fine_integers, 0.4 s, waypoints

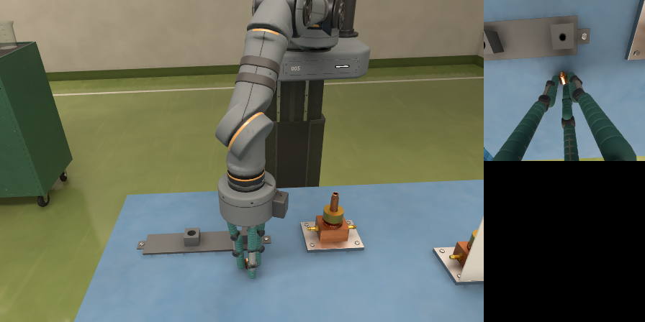R 632 -184 16, -1 1 -100, -62 78 1, 23. Base. Camera 1146 -201 554, -86 1 -50, 4 100 -3
63200,-18405,1585,10366,-29626,-153,2288,0,0,0

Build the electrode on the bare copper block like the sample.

63150,-18758,1584,4590,-31060,-158,1935,0,5,0
